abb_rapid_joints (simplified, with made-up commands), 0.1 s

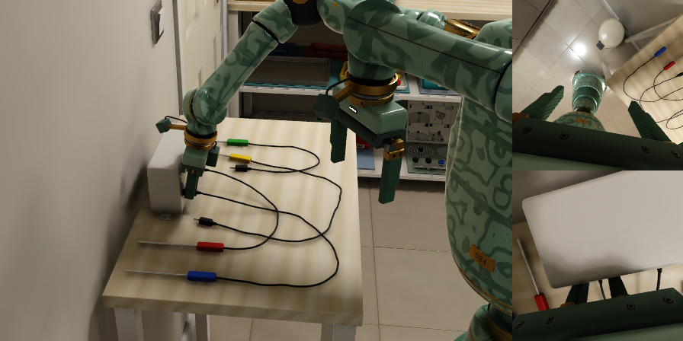R joints -64 123 22 78 120 -44 54, 474 -537 51, 15 -10 -98, -55 -84 0, 28. L joints 124 8 -96 86 -96 110 -139, 412 -21 364, 0 0 -100, 0 -100 0, 110. Torso joints 402. Base. Camera 924 642 878, -39 -75 -53, -89 46 1
T_ROB_R: MoveAbsJ [-63.6,122.8,21.6,78.3,120.5,-44.4,54.1], v10, fine, tool0;
T_ROB_R: g_MoveTo 28.4;
T_ROB_L: MoveAbsJ [124.2,7.5,-96.3,85.7,-95.8,110.1,-138.8], v10, fine, tool0;
T_ROB_L: g_MoveTo 110.0;
Set_torso [402.4];
Set_base [0.0,0.0,0.0];

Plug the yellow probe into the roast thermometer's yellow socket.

T_ROB_R: MoveAbsJ [-62.3,122.6,20.9,79.3,120.1,-44.9,54.8], v60, fine, tool0;
Set_base [0.1,-0.1,0.0];
